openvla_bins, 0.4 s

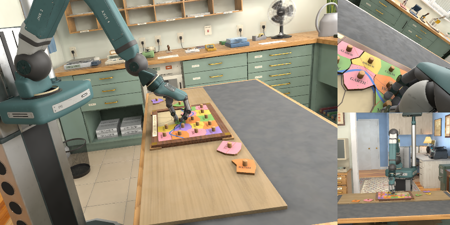R 38 15 937, 16 88 45, 95 -2 -30, 9, tips 15 34 125, 25 59 126, 6 58 125. Camera 377, -12 -93 -34

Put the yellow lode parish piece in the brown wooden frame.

123 98 165 120 98 119 38 128 128 127 127 127 128 128 129 128
